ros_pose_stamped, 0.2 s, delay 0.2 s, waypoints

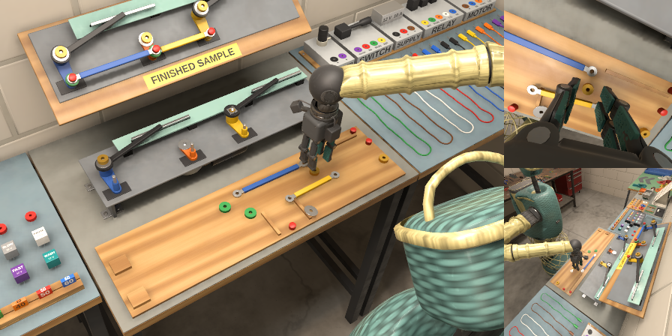R 636 -330 75, 1 0 -100, 0 -100 0, 38. Camera -17 416 1120, 51 -42 -75, -61 -79 3
pose: {position: {x: 0.6364, y: -0.3304, z: 0.0751}, orientation: {x: 1.000, y: -0.002, z: 0.007, w: 0.002}}
gripper: {position: 0.0384}

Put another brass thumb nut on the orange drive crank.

pose: {position: {x: 0.6341, y: -0.3336, z: 0.0578}, orientation: {x: 1.000, y: 0.001, z: 0.001, w: 0.002}}
